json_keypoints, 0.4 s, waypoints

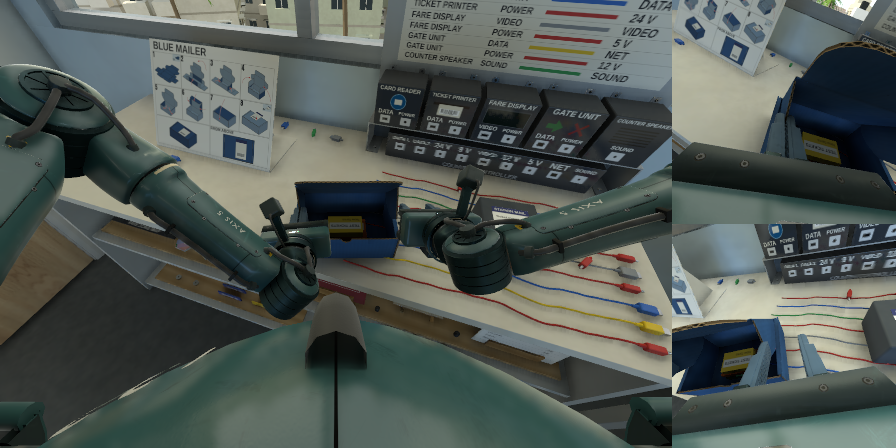R 448 -151 893, 86 4 -52, 3 -100 -3, 39. L 461 71 867, 94 5 -34, 7 -100 6, 2. Base. Head 0 50. Camera 106 0 1259, 64 0 -77, 0 -100 0
{"right": {"points": [345.2, -155.7, 955.2, 447.0, -121.5, 894.1, 448.6, -180.4, 892.3]}, "left": {"points": [348.7, 65.0, 907.6, 462.2, 59.8, 867.7, 460.7, 81.4, 866.3]}, "base": [0.0, 0.0, 0.000], "head": [0.000, 0.871]}

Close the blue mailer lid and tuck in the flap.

{"right": {"points": [386.5, -195.8, 1026.6, 454.4, -153.3, 932.4, 473.4, -209.5, 939.7]}, "left": {"points": [348.5, 64.4, 907.2, 462.2, 60.6, 867.7, 460.7, 80.5, 866.5]}, "base": [0.0, 0.1, 0.000]}
